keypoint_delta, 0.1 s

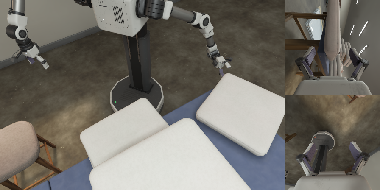R -627 724 771, 0 100 0, -91 0 42, 96. L 528 1018 918, 22 0 -98, 0 -100 0, 96. Camera 1048, -5 80 59, 100 6 0

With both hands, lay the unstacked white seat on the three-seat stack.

R500500500500500500500500500 L506499472
